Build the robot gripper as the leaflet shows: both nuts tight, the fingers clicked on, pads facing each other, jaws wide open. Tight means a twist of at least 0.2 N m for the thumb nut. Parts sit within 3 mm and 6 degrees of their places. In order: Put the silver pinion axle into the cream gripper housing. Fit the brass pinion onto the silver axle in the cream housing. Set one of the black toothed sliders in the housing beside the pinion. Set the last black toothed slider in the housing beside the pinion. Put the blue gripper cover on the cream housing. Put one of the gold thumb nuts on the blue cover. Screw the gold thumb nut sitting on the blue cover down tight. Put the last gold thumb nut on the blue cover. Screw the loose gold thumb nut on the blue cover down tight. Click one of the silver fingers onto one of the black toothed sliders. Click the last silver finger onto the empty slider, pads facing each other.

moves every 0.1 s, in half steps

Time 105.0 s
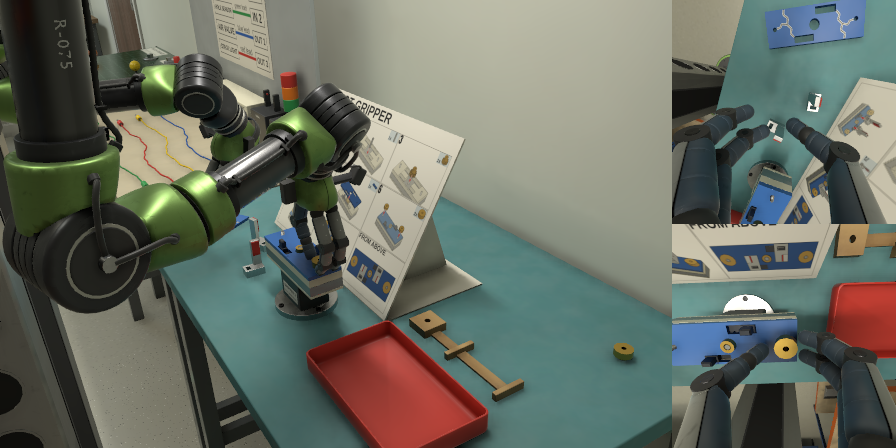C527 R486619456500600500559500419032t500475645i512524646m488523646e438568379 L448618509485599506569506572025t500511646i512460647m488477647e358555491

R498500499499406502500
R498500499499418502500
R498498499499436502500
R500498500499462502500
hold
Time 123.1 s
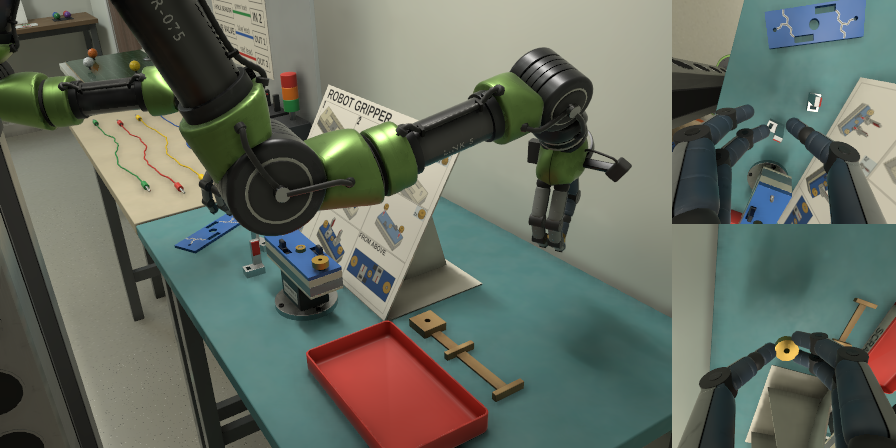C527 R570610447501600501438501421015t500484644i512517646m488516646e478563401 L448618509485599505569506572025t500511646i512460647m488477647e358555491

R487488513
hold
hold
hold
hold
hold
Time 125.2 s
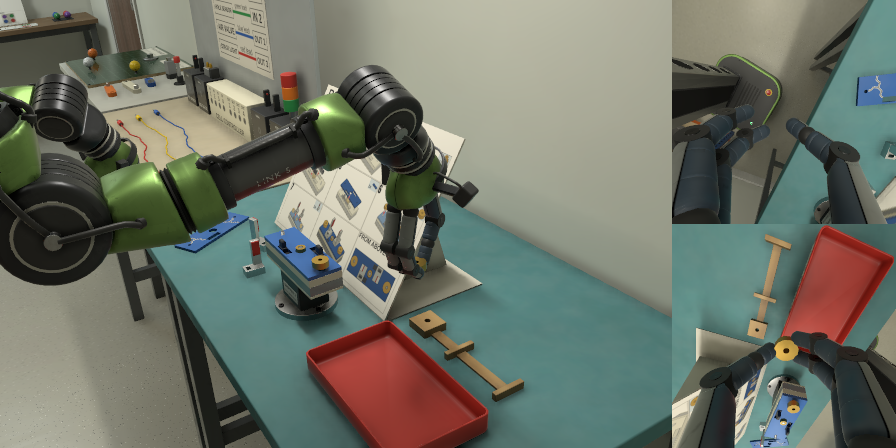C527 R521609431500600501438501421015t500484644i512516646m488515646e430563384 L401618492485599505569506572025t500511646i512460647m488477647e311555474

hold
hold
hold
hold
hold
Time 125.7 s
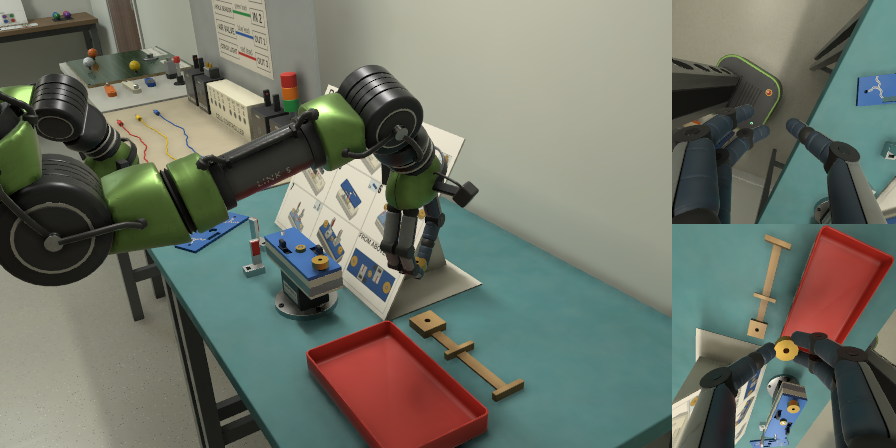C527 R520608431500600501438501421015t500484644i512516646m488515646e430563384 L401618491486599506569506572025t500511646i512460647m488477647e311555474

hold
hold
hold
hold
R490496505494486494500
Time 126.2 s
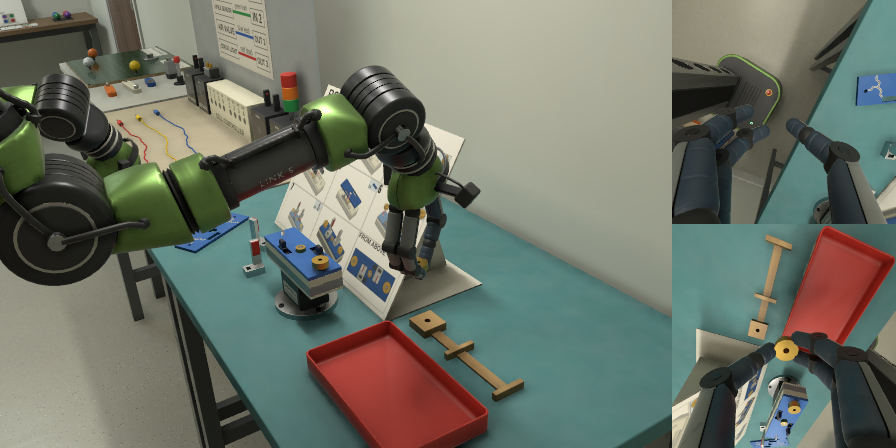C527 R521609431500600501439501421015t500484644i512516646m488515646e430563384 L401618491485599505569506572025t500511646i512460647m488477647e311555474

R485496512489470488500
R479496522481452478500
R474498526477440473500
R469496530473432471500
R469494530473428471500
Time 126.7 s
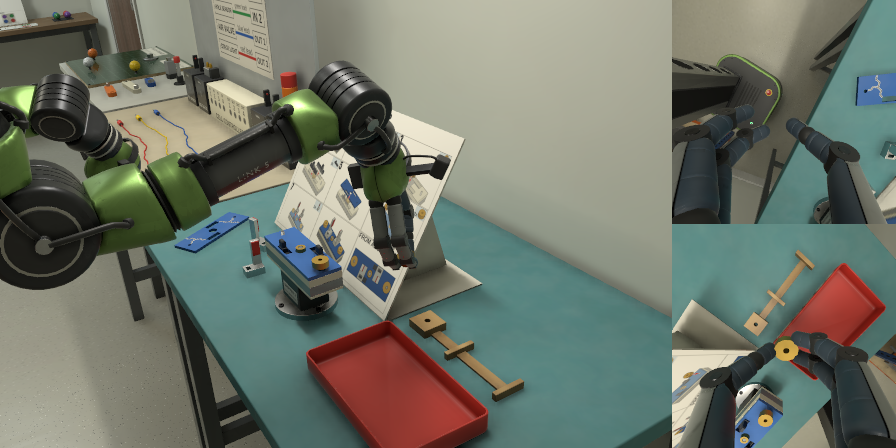C527 R516608436521597488476493403015t500484644i512516646m488515646e425565385 L401618492485599505569506572025t500511646i512460647m488477647e311555474

R467496529473428471500
R468496527473430471500
R469498525472430470500
R471496527472430470500
R469498525472428470500
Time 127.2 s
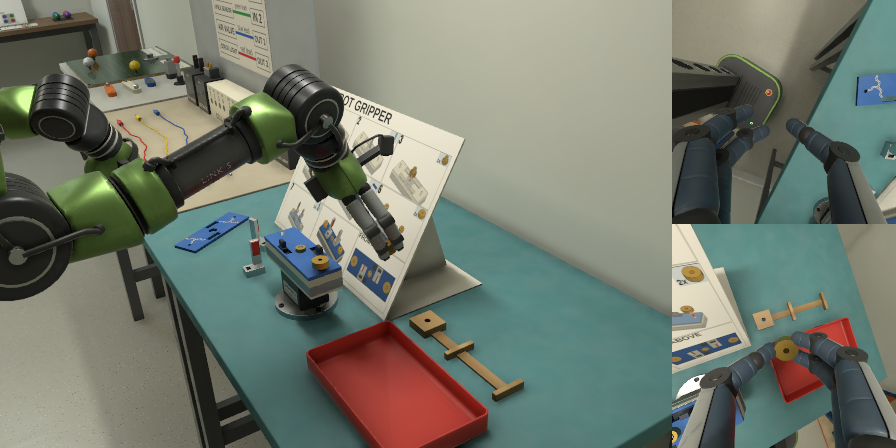C527 R510607443551585488527471408015t500484644i512516646m488515646e418567384 L401618492485599505569506572025t500511646i512460647m488477647e311555474

R469498525473428471500
R470500524473430471500
R470498524472430470500
R472500522471430472500
R472500522471430472500
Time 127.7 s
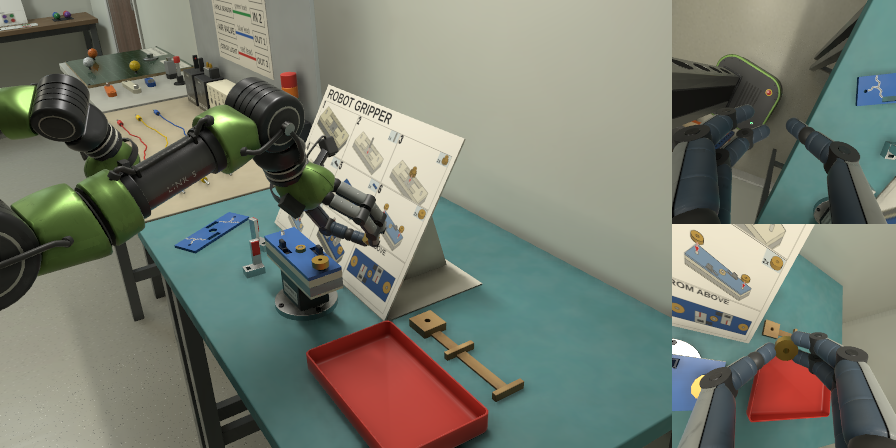C527 R504607449571570505560443444015t500484644i512516646m488515646e410568380 L401618492485599505569506572025t500511646i512460647m488477647e311555474

R473502523471428472500
R473500523471428472500
R473500523468430472500
R473500523468430472500
R474500522468430472500
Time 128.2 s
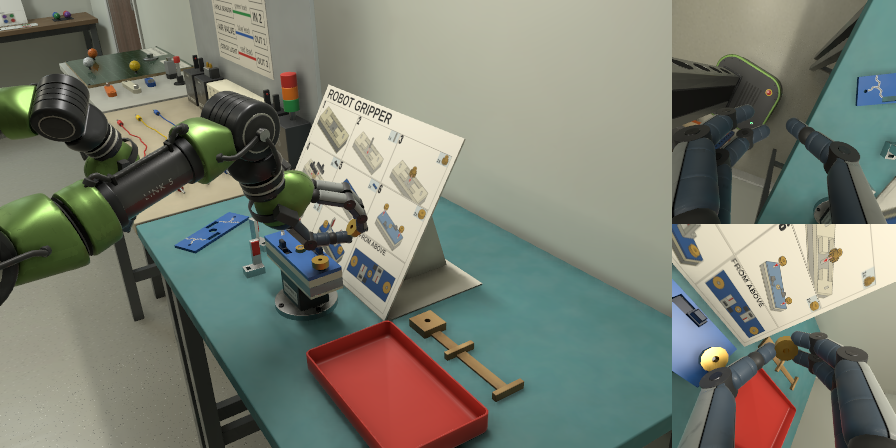C527 R498607455575558532562421497015t500484645i512516646m488515646e406569377 L401618492485599505569506572025t500511646i512460647m488477647e311555474

R474500522470430473500
R476498523470430473500
R476500523467430474500
R475500524467430474500
R475500524467430474500
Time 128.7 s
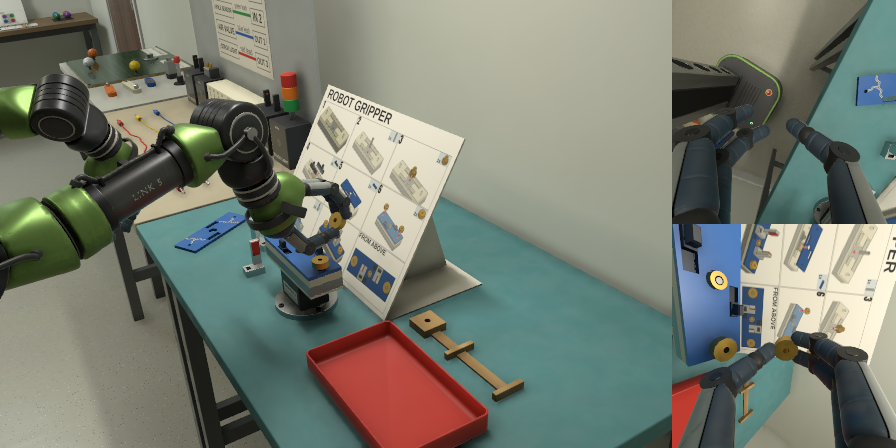C527 R493607461562555557532417546015t500484645i512516646m488515646e404569376 L401618492485599505569506572025t500511646i512460647m488477647e311555474

R475498524466430476500
R478496524466430476500
R478496524466430476500
R477498525466430476500
R475498527464430475500
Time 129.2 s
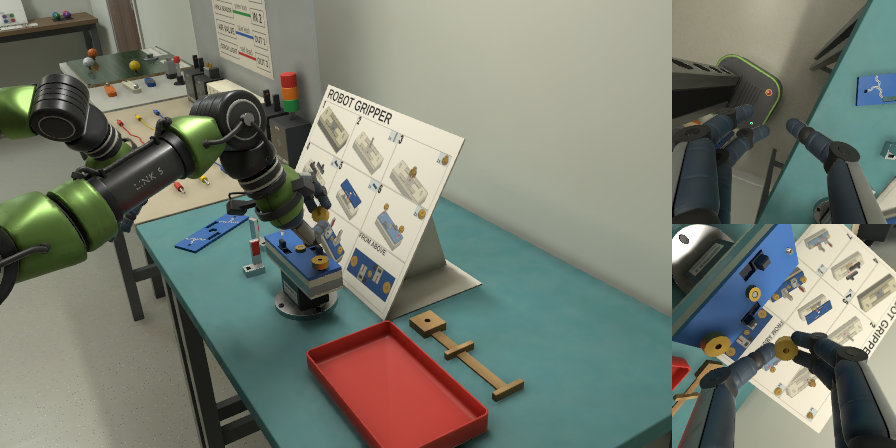C527 R487607467537562569482432571015t500484645i512516646m488515646e405569377 L401618492485599505569506572025t500511646i512460647m488477647e311555474

R477496528463430476500
R478496526463430476500
R477496528464430479500
R475500527464430479500
R475502527462430478500
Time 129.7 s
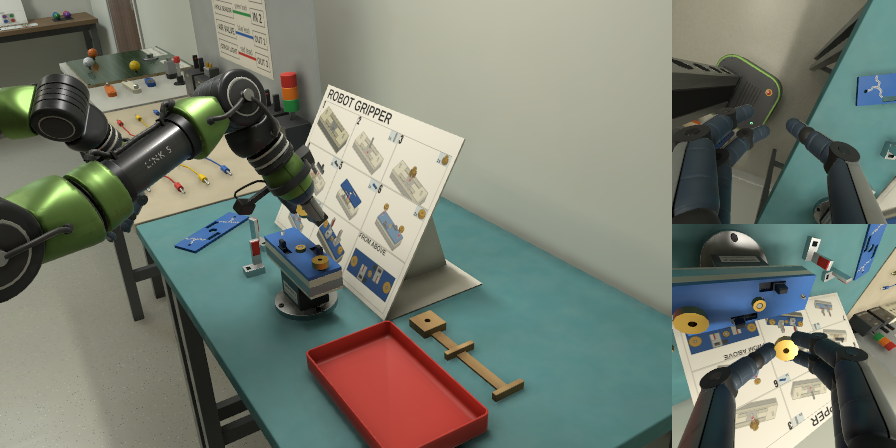C527 R481607474512578562433460563015t500484645i512516646m488515646e409568383 L401618492485599505569506572025t500511646i512460647m488477647e311555474

R477508525461430480500
R479512525460432481500
R479516525459432483500
R478516526460432481500
R477516525460430484500
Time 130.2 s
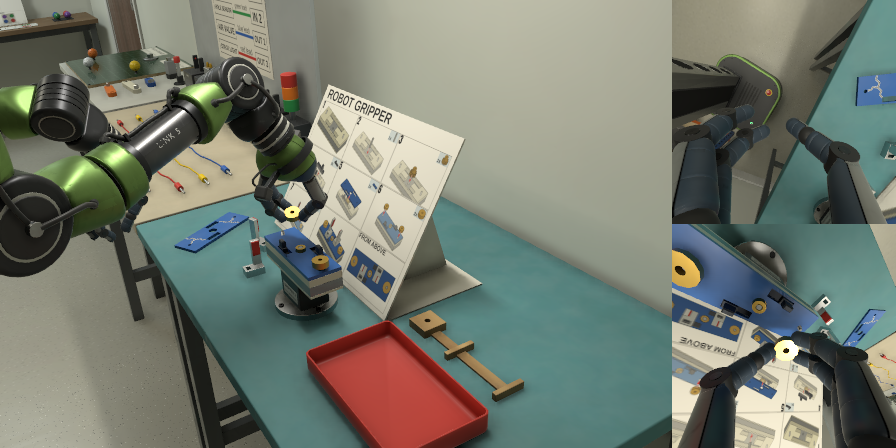C527 R476611480498594535404488525015t500484645i512516646m488515646e413566392 L401618492485599505569506572025t500511646i512460647m488477647e311555474

R477518525460430484500
R477516525460432484500
R475516524463434483500
R480514520471444486500
R483510515478456490500
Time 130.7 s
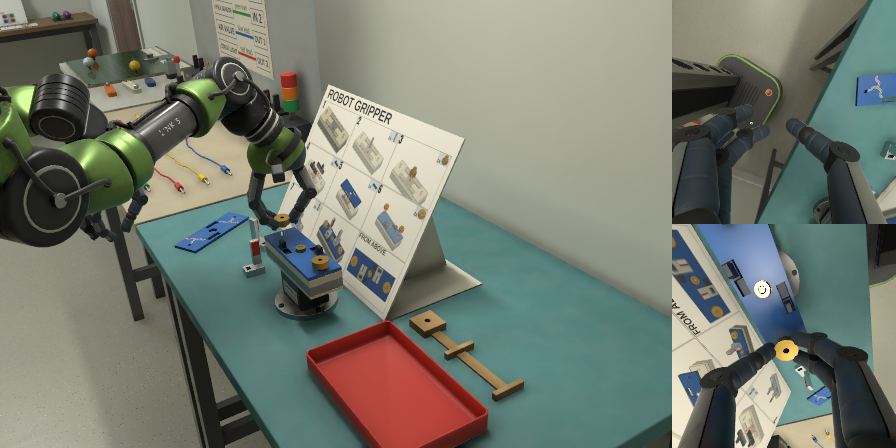C527 R471615485499600505403500477015t500484645i512516646m488515646e415563400 L401618492485599505569506572025t500511646i512460647m488477647e311555474

R490506508487472494500
R493502503492486497500
R496500500498494499500
hold
hold
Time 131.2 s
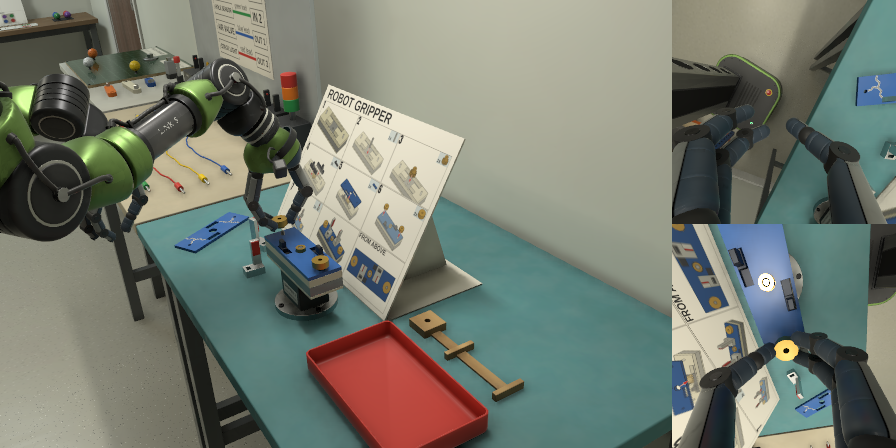C527 R470616486500600501405500467015t500484645i512516646m488515646e415563402 L401618492485599505569506572025t500511646i512460647m488477647e311555474

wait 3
R499498497
R499498494
hold
hold
R499498497
hold
hold
R500500500499500502500
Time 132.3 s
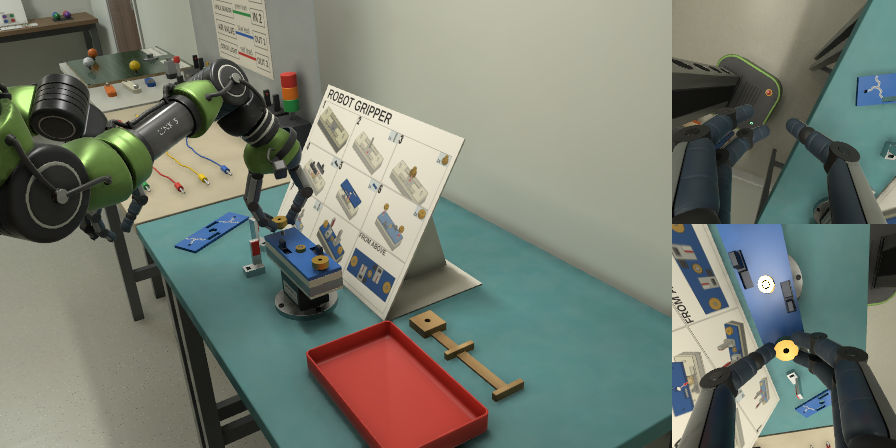C527 R470616485500600501405500468015t500484645i512516646m488515646e415563402 L401618492485599505569506572025t500511646i512460647m488477647e311555474

R503504502498500503500
R503508502497500505500
R502512501498502503500
R501510498499512502500
R501508498500526500500
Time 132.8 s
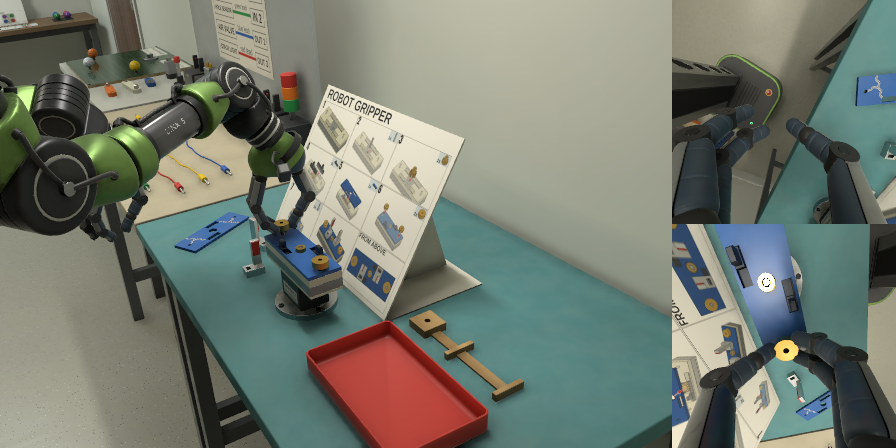C527 R471618486497600499405497470015t500484645i512516646m488515646e416562404 L401618492485599505569506572025t500511646i512460647m488477647e311555474

R500504496500546500500
R500502496500564500500
R500500496498576499500
R499500494498582499500
R500498493498584499500
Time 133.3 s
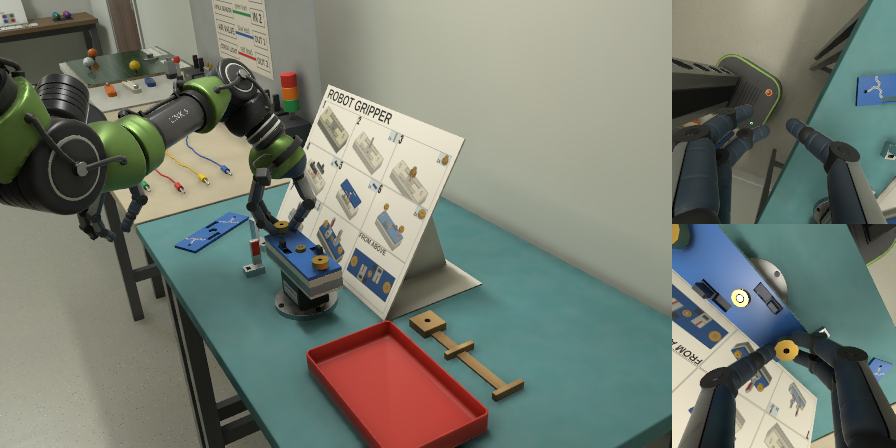C527 R471619485497600500402497518014t500484644i512516646m488515646e418559411 L401618492485599505569506572025t500511646i512460647m488477647e311555474

R500500493500582500500
R500500493500572500500
R500498493498558499500t500511496i500487495
R499498494498534499500
hold
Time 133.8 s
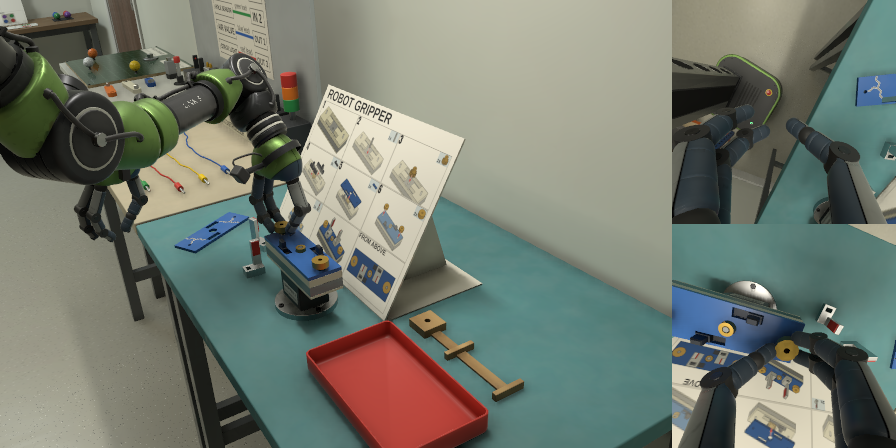C527 R471619485498600501424498565014t500484644i512516646m488516646e422554418 L401618492485599505569506572025t500511646i512460647m488477647e311555474

hold
hold
hold
R496498500498500499500t500506498i500494498m500494498
R489494502498500496500t500499500i500499500m500499500
R475494503t500499500i500502500m500502500
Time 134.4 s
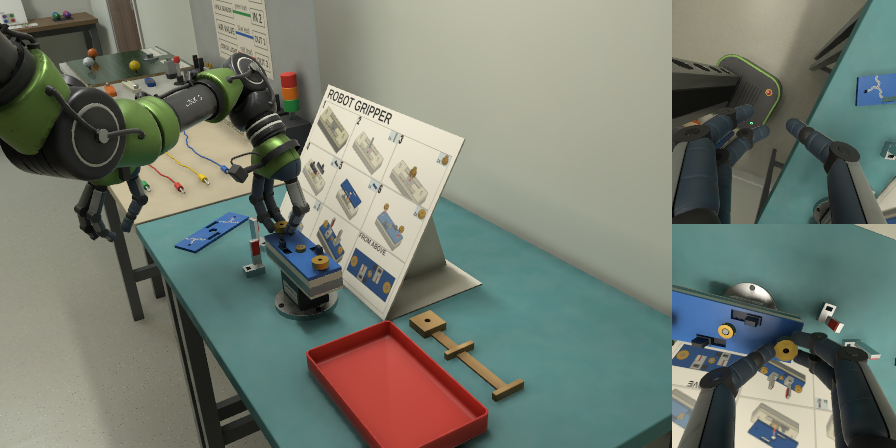C527 R471619485499600500425499566016t500483645i512516646m488516646e422553419 L401618492485599505569506572025t500511646i512460647m488477647e311555474

R462496500t500498500i500503500m500503500
R454498501t500499499i500505500m500505500
R452498507500498500500t500499499i500505500m500506500
R448498514i500505501
R450498523t500501499
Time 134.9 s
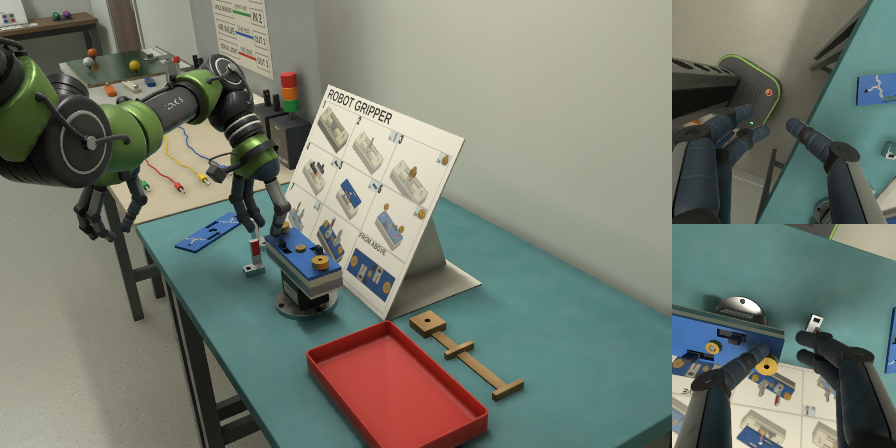C527 R462618486501600500425501566030t500475645i512522646m488522646e417555418 L401618491485599506569506572025t500511646i512460647m488477647e311555474

R485500552m500502500
R531500574
R563498546
R570498491
R545498448
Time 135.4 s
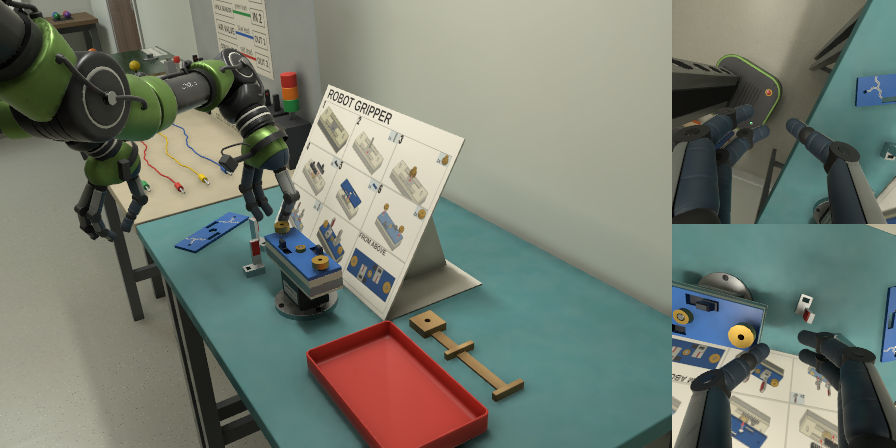C527 R468619495500600499425501566031t500475645i512523647m488524646e422546428 L401618492485599505569506572025t500511646i512460647m488477647e311555474

R509496437
R479498448t500500501
R464500463
R461500487
R460500503t500504499
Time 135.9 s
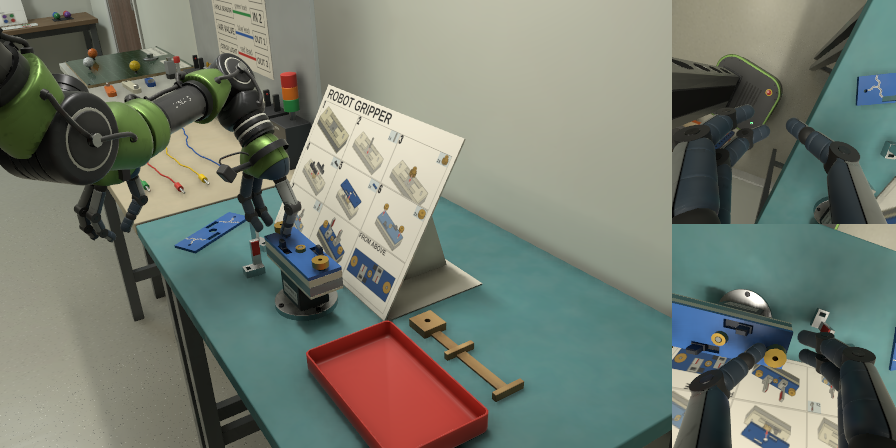C527 R466618485500600500425500566035t500471646i512523647m488524646e419554418 L401618491485599506569506572025t500511646i512460647m488477647e311555474

R452500512t500505499
R450500518t500506499
R480498546t500506499
R523498575t500501500
R559498550t500499500
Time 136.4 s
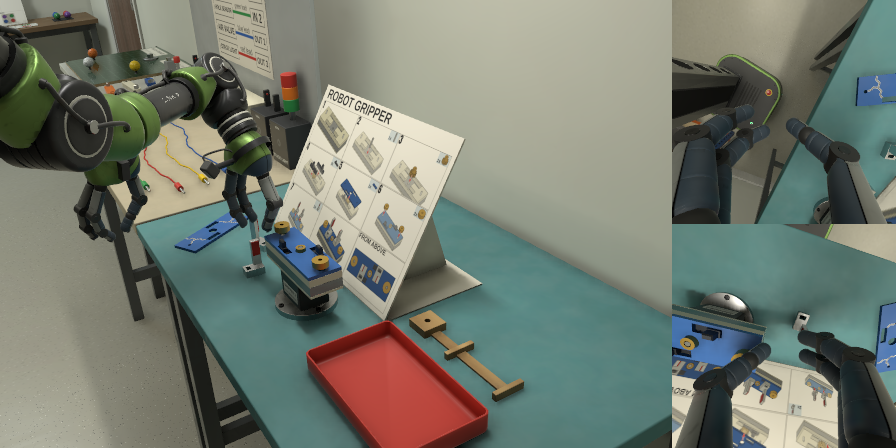C527 R461619493500600500425501566029t500477645i512523647m488524646e419550425 L401618492485599506569506572025t500511646i512460647m488477647e311555474

R572498496t500498500
R549500450
R512496437
R482498446
R467500462
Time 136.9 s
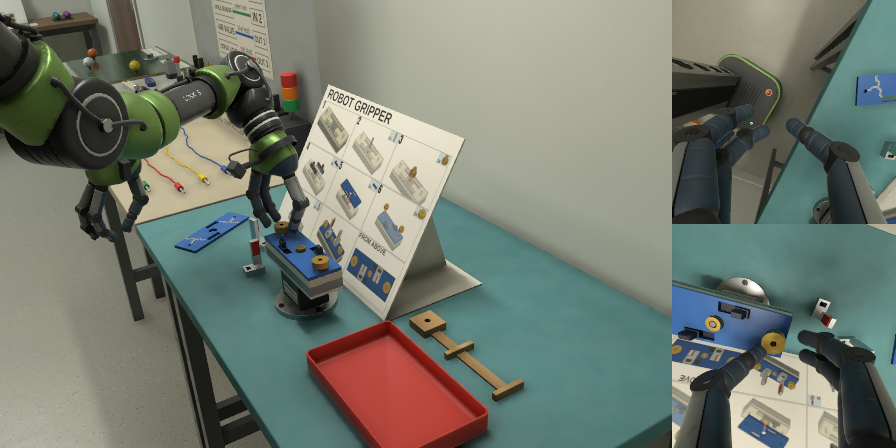C527 R470618488500600500425500566034t500472646i512523647m488524646e421552420 L401618492485599505569506572025t500511646i512460647m488477647e311555474

R460500484
R460500500t500504499
R453500510t500505499
R449498517t500505499
R476498544t500505499
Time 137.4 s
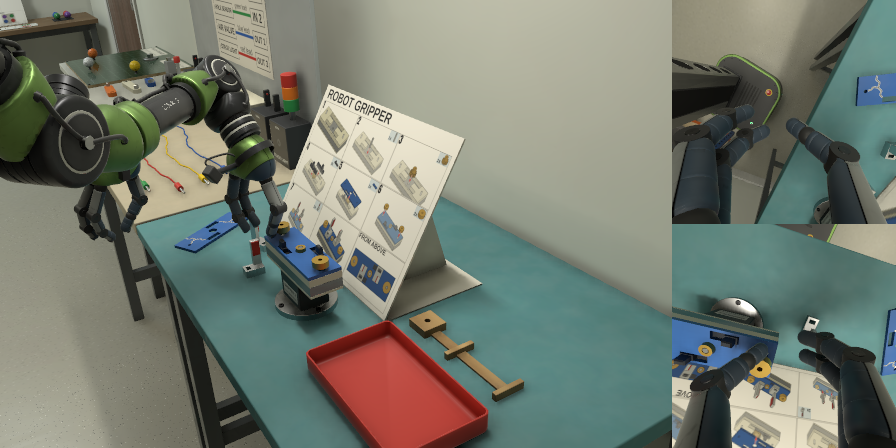C527 R460619487500600500425500566031t500475645i512523647m488524646e417555418 L401618492485599505569506572025t500511646i512460647m488477647e311555474

R519498574t500501500
R557498556t500499500
R573498502
R552500453
R515498436
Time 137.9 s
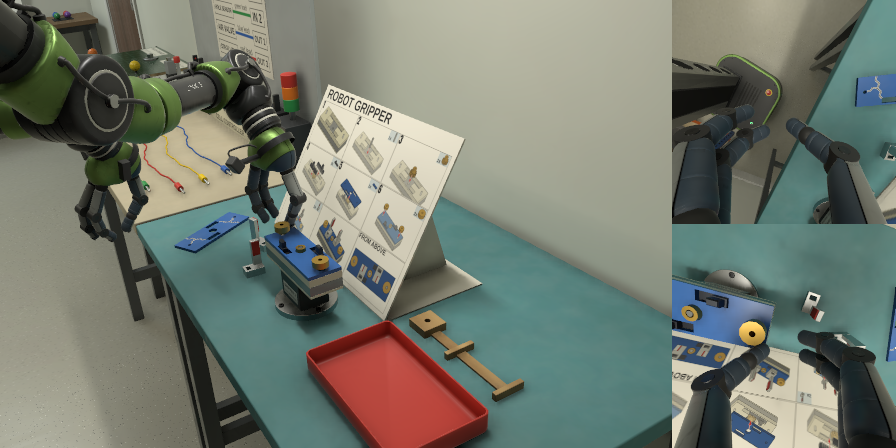C527 R470619493500600499425500566031t500475645i512523647m488524646e423548426 L401618492485599505569506572025t500511646i512460647m488477647e311555474

R484498444
R468500461
R461500482
R460498500t500504500
R453498510
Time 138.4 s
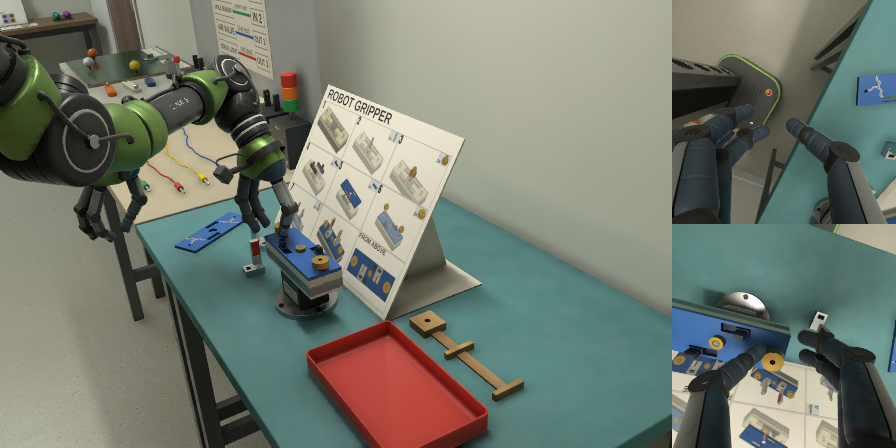C527 R465619485500600500425500566035t500472646i512523647m488524646e419555418 L401618491485599506569506572025t500511646i512460647m488477647e311555474

R447500516t500505500
R472500539t500506499
R515500569t500502499
R552496560t500499500
R569496511t500498500
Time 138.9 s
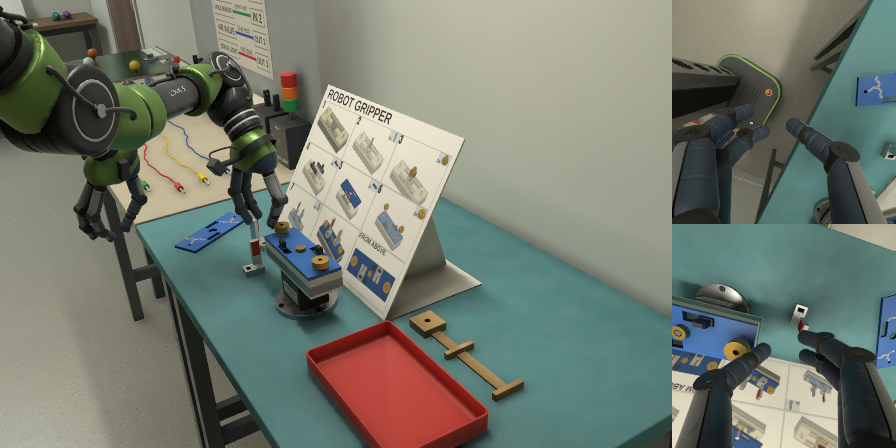C527 R463619496500600499425501566030t500477645i512523647m488524646e420547428 L401618492485599505569506572025t500511646i512460647m488477647e311555474

R556498460
R523498439
R497498446
R487498465
hold
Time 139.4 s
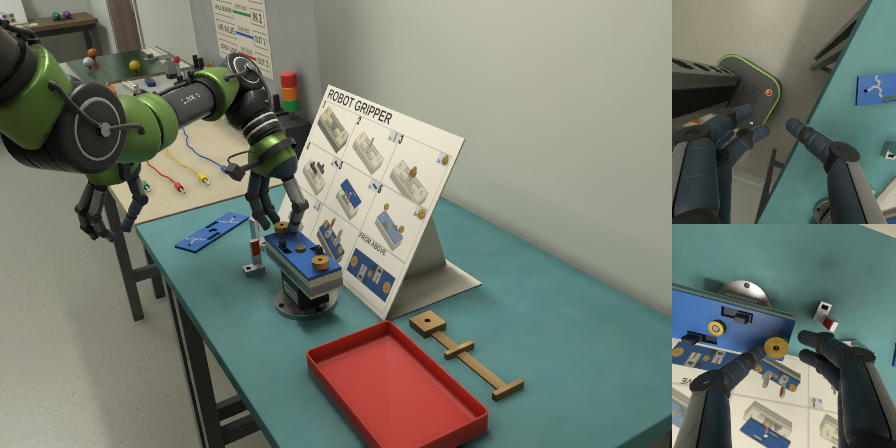C527 R470619487500600500424500566033t500473646i512523647m488524646e421553420 L401618491485599506569506572025t500511646i512460647m488477647e311555474

hold
Rt500503500
Rt500504499
R497500501
Rt500505499
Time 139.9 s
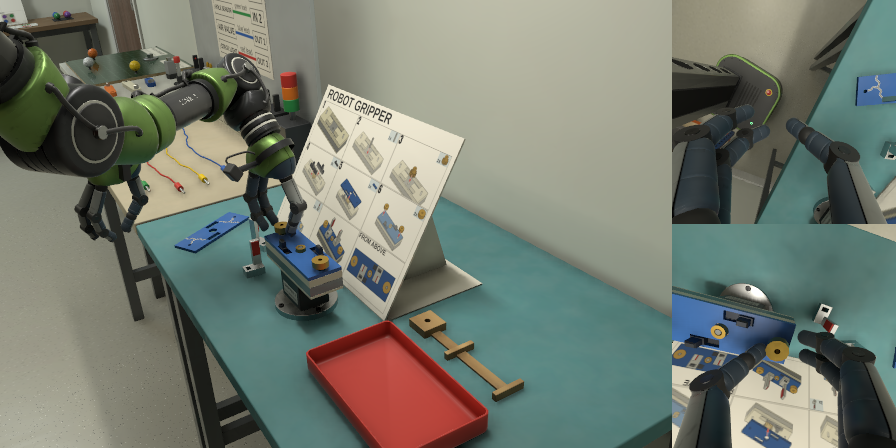C527 R469619487500600500425500566034t500473646i512523647m488524646e421553420 L401618492485599505569506572025t500511646i512460647m488477647e311555474

Rt500505499
R489498498t500505499
R479498491
R469500492t500506499
R462498500
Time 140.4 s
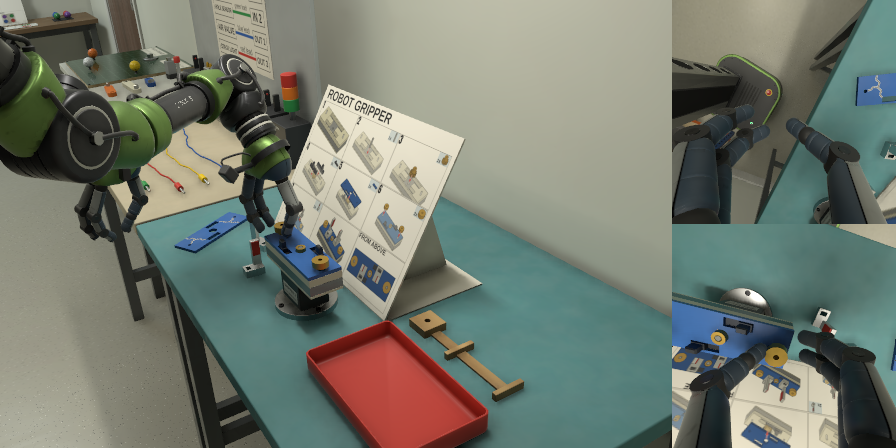C527 R467619485500600500425500566033t500473646i512523647m488524646e419554418 L401618492485599505569506572025t500511646i512460647m488477647e311555474

R454498509t500507499
R445498515
R464498534t500507498
R504500564t500501500
R545498567t500497501
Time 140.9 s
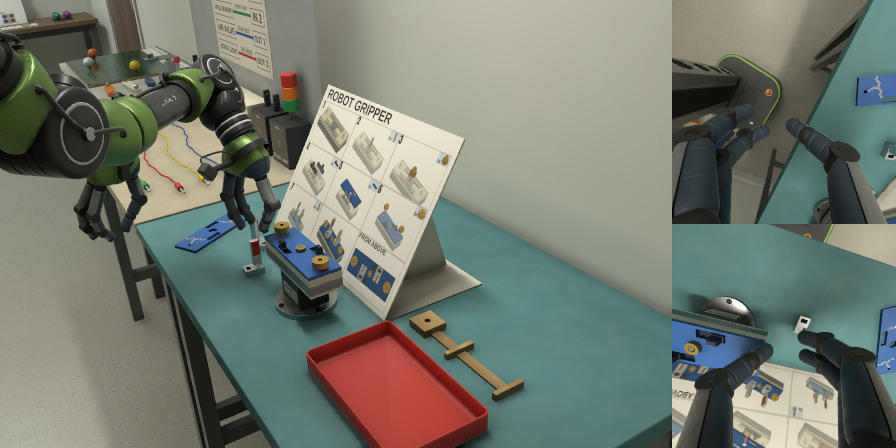C527 R460619491500600500425501566027t500480645i512523647m488524646e418552423 L401618492485599505569506572025t500511646i512460647m488477647e311555474

R569498523t500496501
R564498470
R532498440t500498500
R496496440
R472498456
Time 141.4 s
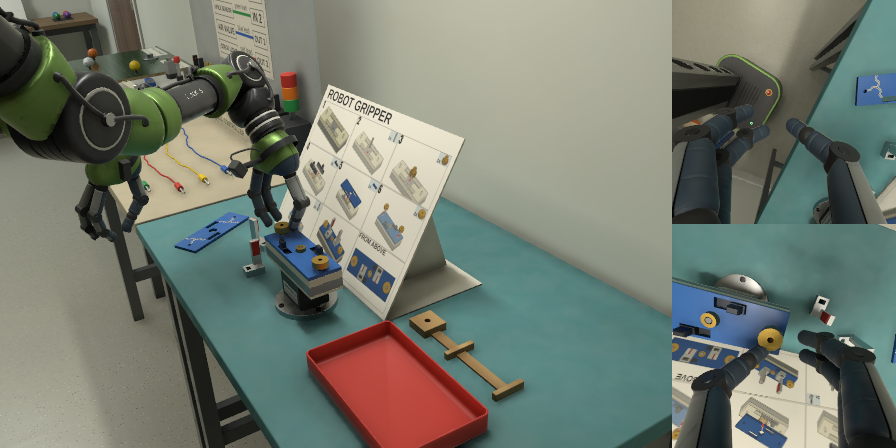C527 R470619489500600500425500566033t500473646i512523647m488524646e422551422 L401618492485599505569506572025t500511646i512460647m488477647e311555474

R462500473
R461500494
R458500506t500504499
R449500513t500505499
R457500527t500506499
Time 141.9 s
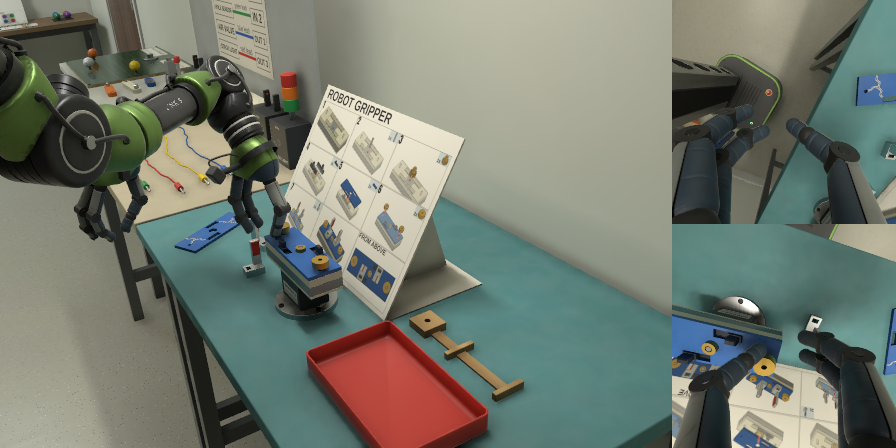C527 R462619486500600500425500566034t500473646i512523647m488524646e417555418 L401618492485599505569506572025t500511646i512460647m488477647e311555474

R494498558t500505499
R537498572t500501500
R565496535t500499500
R568498479
R538500444t500498500
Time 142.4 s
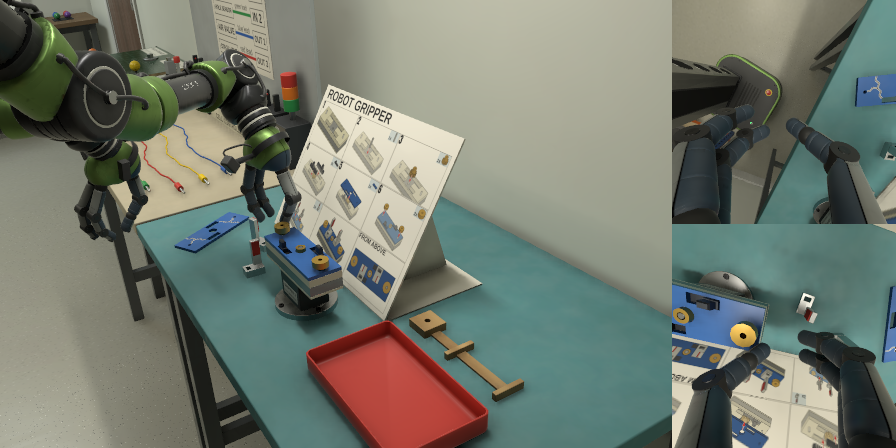C527 R468619495500600499425501566030t500476645i512523647m488524646e423547428 L401618492485599505569506572025t500511646i512460647m488477647e311555474

R502498437
R475498450
R464500467
R462500490t500503500
R459500505t500504500
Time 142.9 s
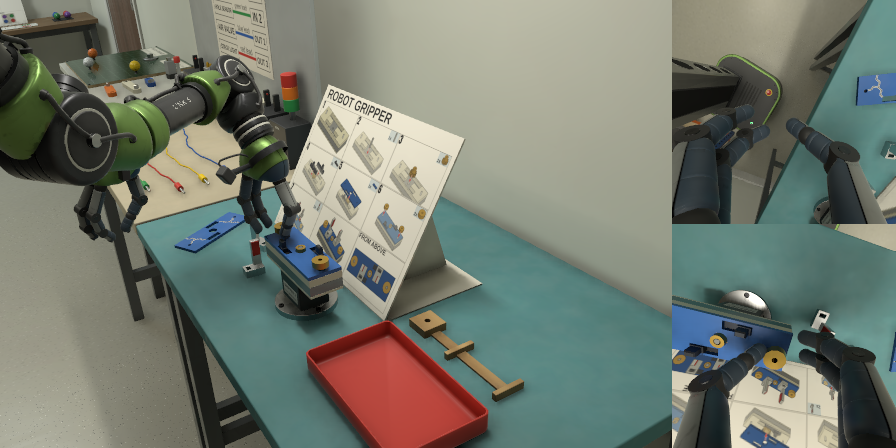C527 R466619485500600500425500566034t500472646i512523647m488524646e419555418 L401618491485599506569506572025t500511646i512460647m488477647e311555474

R451500514t500505500
R453498522t500506499
R486498551t500505499
R529498573t500501500
R562498544t500499500
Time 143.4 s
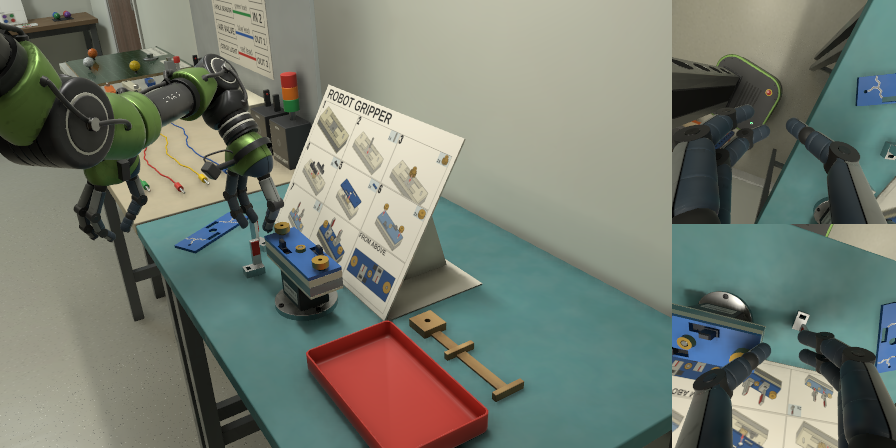C527 R461619494500600500425501566029t500477645i512523647m488524646e419550426 L401618492485599506569506572025t500511646i512460647m488477647e311555474

R570498491t500498500
R545500448
R508496436
R480498447
R466500464
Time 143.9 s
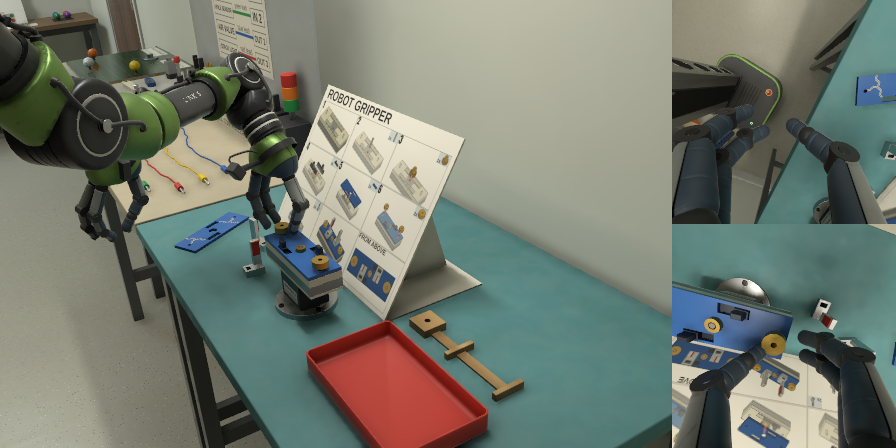C527 R469619487500600500425500566034t500472646i512523647m488524646e421553420 L401618492485599505569506572025t500511646i512460647m488477647e311555474

R461500487
R460498503t500504500
R452498512t500505499
R450500518
R478500545t500506499
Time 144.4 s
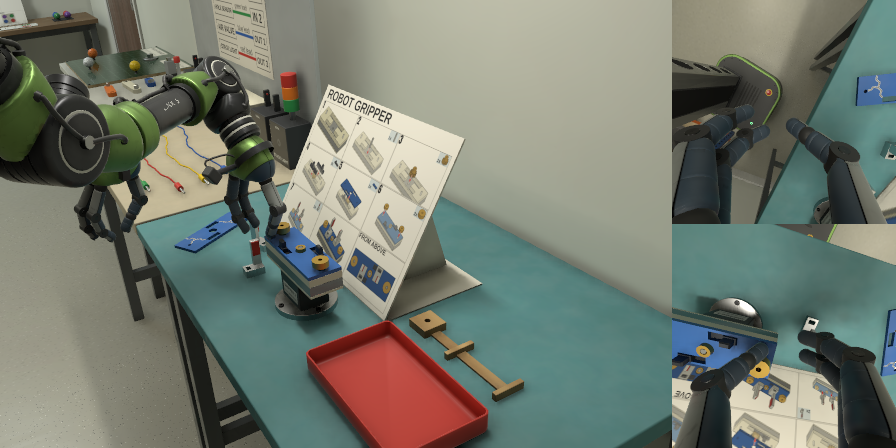C527 R460619487500600500425500566031t500475645i512523647m488524646e417555418 L401618492485599505569506572025t500511646i512460647m488477647e311555474

R522500573t500501500
R556496553t500499500
R572496499t500498500
R552500453
R517498437
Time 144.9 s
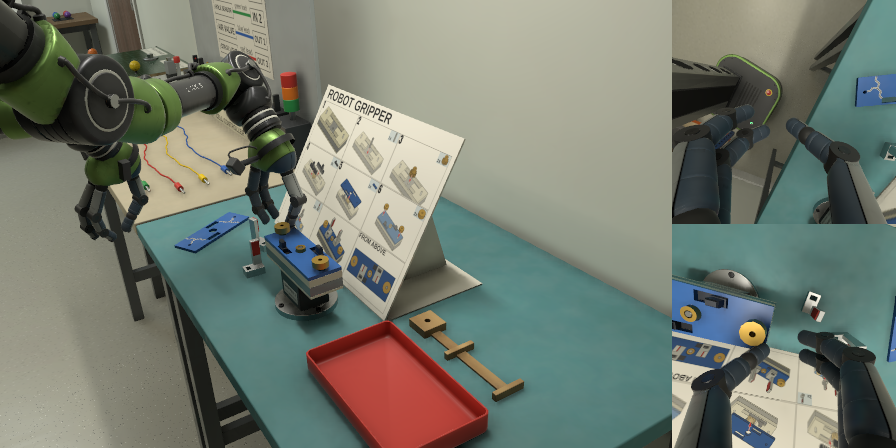C527 R470619493500600499425500566031t500475645i512523647m488524646e423548426 L401618492485599505569506572025t500511646i512460647m488477647e311555474

R490498449
R486498470
hold
Rt500503500
hold
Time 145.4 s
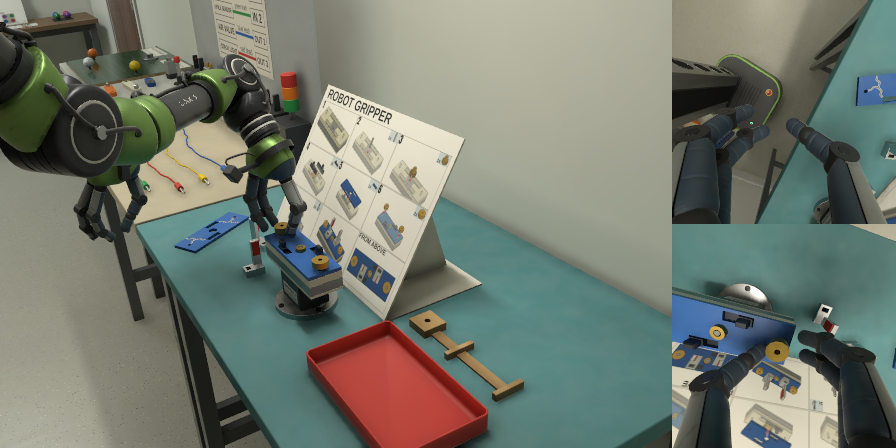C527 R469619487500600500425500566034t500472646i512523647m488524646e421553420 L401618492485599505569506572025t500511646i512460647m488477647e311555474

hold
Rt500505499
Rt500505499
R489498495t500505499
R478498490t500506499
